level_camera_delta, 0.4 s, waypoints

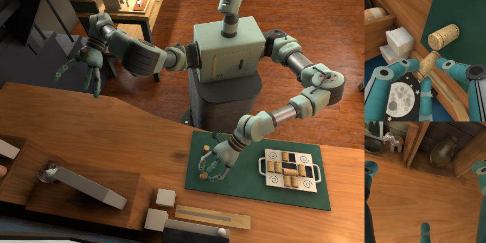R -411 582 493, -41 49 -77, -88 2 48, 142, tips 0 -82 147, 71 41 147, -71 41 147. L 52 768 217, -61 66 -44, 38 73 57, 28, tips 0 27 147, 17 -9 148, -17 -9 148. Base. Camera 849, -5 87 50, 100 5 0

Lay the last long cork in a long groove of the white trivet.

R500500500 L600478515552460525485t500500500i490502496m510502496 B500500500
